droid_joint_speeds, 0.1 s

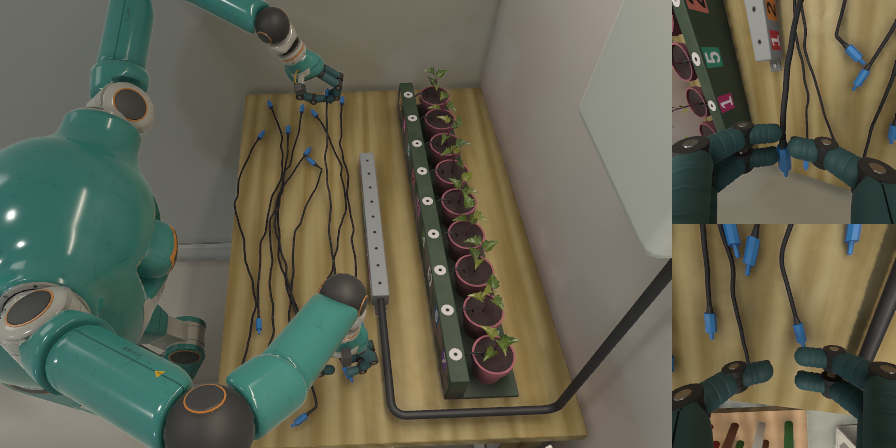R joints 128 66 -110 109 -77 68 -128, 480 -192 53, -2 -4 -100, 98 18 -3, 17, tips 0 -18 130, 12 17 131, -12 16 131. L joints 71 119 -51 122 90 -52 26, 482 440 147, 48 4 -88, -87 18 -47, 5, tips 0 12 129, 12 -10 130, -12 -11 132. Torso joints 400. Base. Camera 462 -614 1009, 2 62 -78, 100 -4 -1

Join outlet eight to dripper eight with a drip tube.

[-0.09, -0.15, 0.07, -0.10, -0.06, -0.01, -0.42, 0.86, 0.000, 0.000, 0.000, 0.000, 0.000, 0.000, 0.000, 0.000, 0.000, 0.00, 0.00, 0.01, 0.00, -0.01, -0.01, 0.01, 1.00, 0.000, 0.000, 0.000, 0.000, 0.000, 0.000, 0.000, 0.000, 0.000, 0.000, 0.000, 0.000, 0.00]
